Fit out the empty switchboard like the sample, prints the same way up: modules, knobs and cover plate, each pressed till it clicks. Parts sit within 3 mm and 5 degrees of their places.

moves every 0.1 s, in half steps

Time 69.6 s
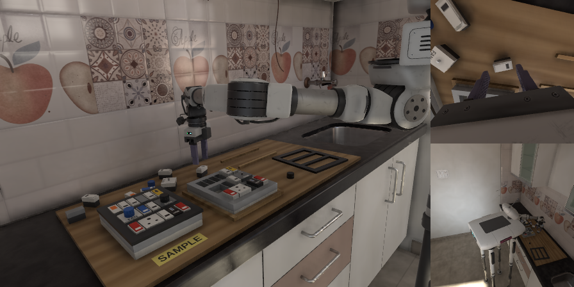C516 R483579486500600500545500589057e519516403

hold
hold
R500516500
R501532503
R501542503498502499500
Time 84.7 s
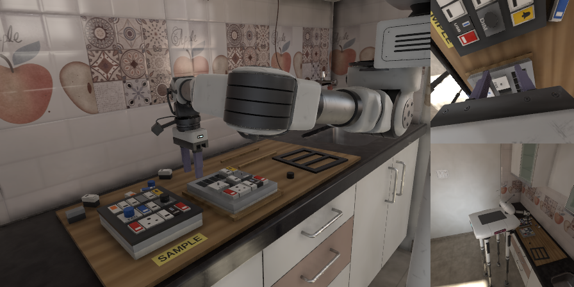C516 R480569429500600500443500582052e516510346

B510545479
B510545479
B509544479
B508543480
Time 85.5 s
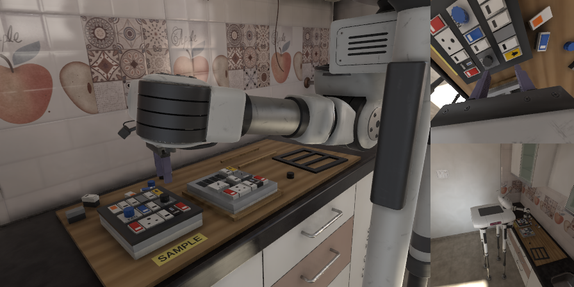C516 R462569425500600500452500588052e487510339

B505526488
B505521490
B503516492
B502511495
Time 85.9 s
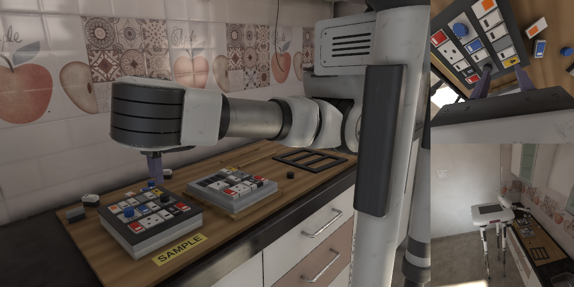C516 R457569424500600500454500589052e479510337

B501506498
hold
hold
hold
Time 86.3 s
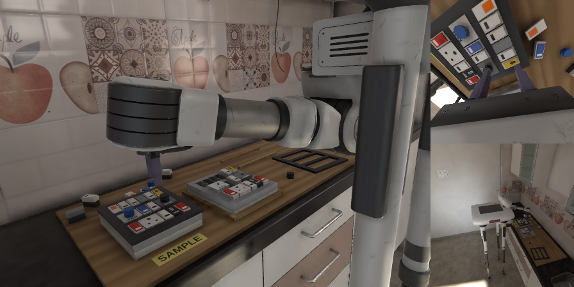C516 R456569424500600500455500589052e478510337

hold
hold
R481500498500512500505
R458500496500528500500
R424502494500550500500
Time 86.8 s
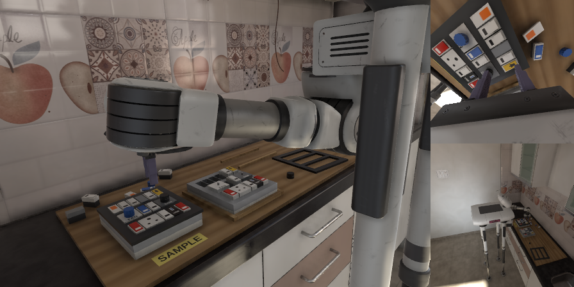C516 R452569424500600500463500593052e477511337

R396502492500570500500
R375502489500584500500
R366502489502590501500
R363506488502592501500
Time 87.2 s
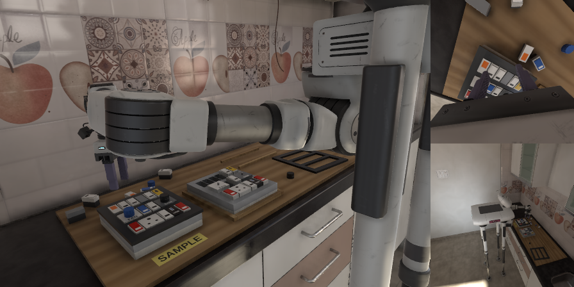C516 R432569422501600500509500600057e474515344

R363510488502592501500
R373524490500586500500
R390536491499574502500
R430544494501548503500
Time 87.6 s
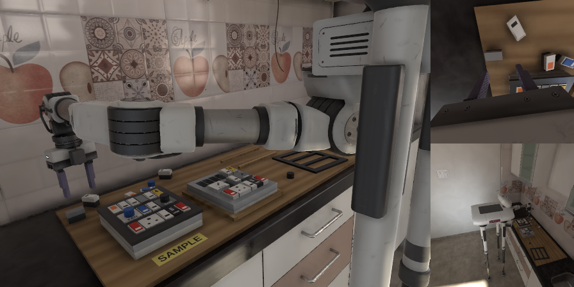C516 R403573420501600500569499572057e469519359

R469542497501522503500
R492526498
R498510499
hold
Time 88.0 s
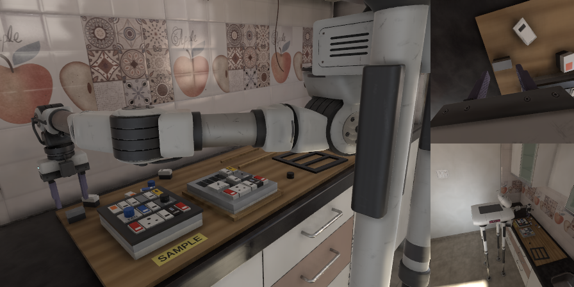C516 R399579419500600500576500565057e468523362

hold
R500500500500500500500
R499502502
R498516504
R496530505
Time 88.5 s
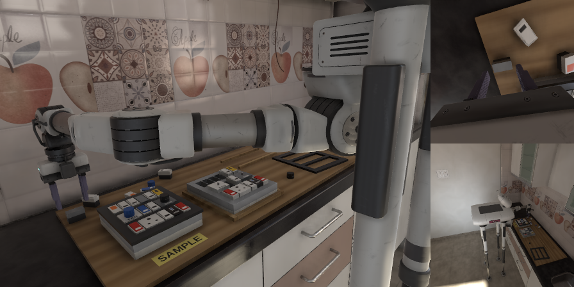C516 R399581420500600500576500565057e468523362

R498538504
R499534502500502500473
R502522501
hold
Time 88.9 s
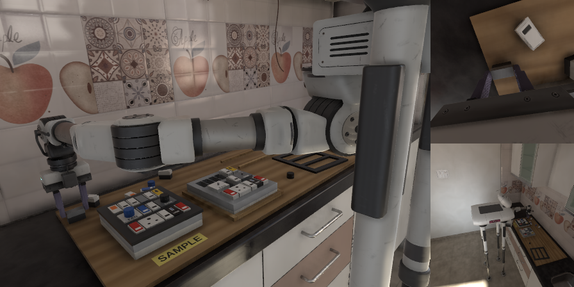C516 R398586420500600500576500565045e468526363

hold
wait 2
R498498499
R498482499
R500460500
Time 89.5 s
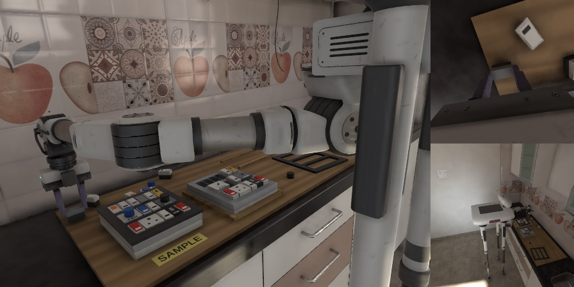C516 R398584420500600500576500564044e468526363

R502426501
R511406505500504500500
R546412519500520500500
R589440532500538500500
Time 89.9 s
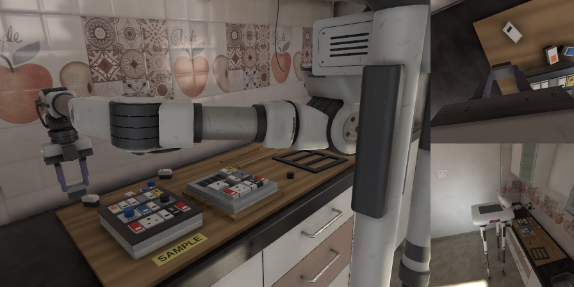C516 R404568423499600500582500557044e469517361

R616468540501550498500
R625488544501556498500e511498457
R628498548501558498500e506506472
R628502548499558497500
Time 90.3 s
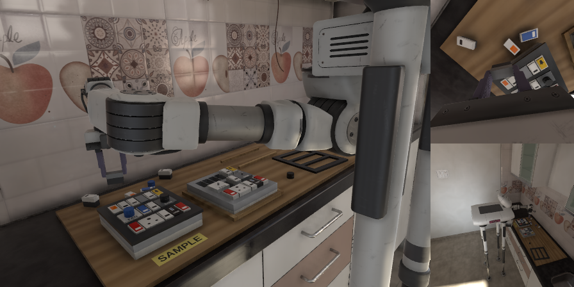C516 R430565431499600500598501522044e471515352

R630500548499556497500
R630502548501556498500
R630502548501556498500
R630500548501558498500
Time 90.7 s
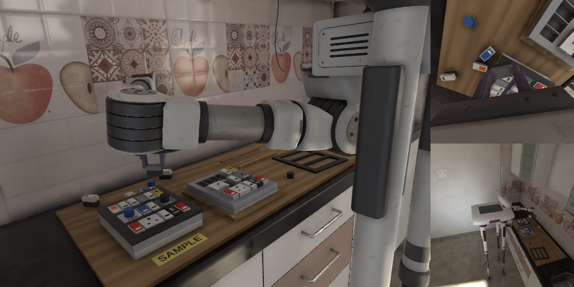C516 R456565441499600500598501482044e471515352

R630500548501558498500
R630500548501556498500
R628500548501556498500
R626504547501556498500
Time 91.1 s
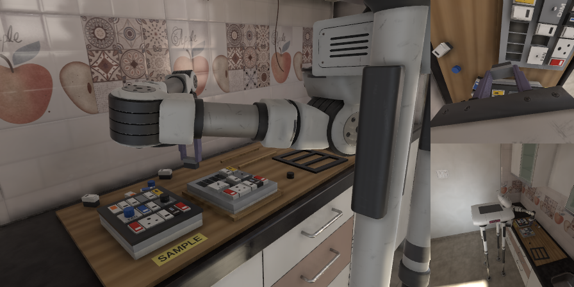C516 R479565449499600500586501449044e469515360

R617516543501552498500e489516567
R600530537501544498500
R563540525499528497500
R530540512500512500500
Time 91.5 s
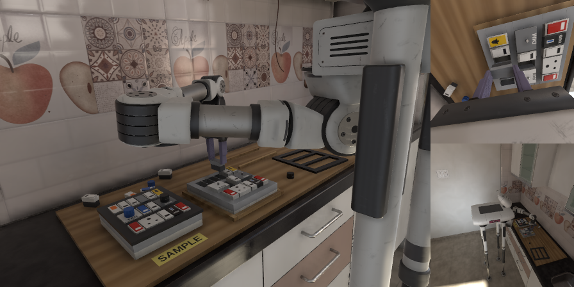C516 R499570457500600500567500426044e468518372

R510526502500504500500
hold
hold
hold
R499510502
